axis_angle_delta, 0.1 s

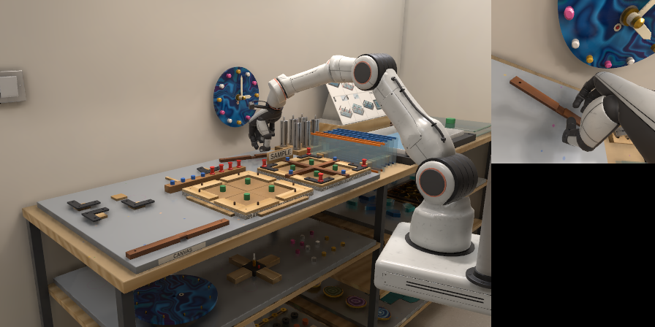R 772 -342 886, 0 -1 -100, 80 -59 0, 13, tips 24 42 154, 24 91 156, 9 62 106, -14 57 94, -30 55 85. Base. Camera -35 1219 1312, 47 -84 -26, -87 -49 -1

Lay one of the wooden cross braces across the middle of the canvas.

position: 0.1 0.0 -0.3; rotation: -0.45 0.58 0.68 0.1; gripper: 1.4; thumb: 0.0 0.0 0.0; index: -0.1 0.0 0.0; middle: 0.0 0.0 -0.1; ring: 0.0 0.0 0.0; little: 0.0 0.0 0.0
base: 0.0 0.0 0.0
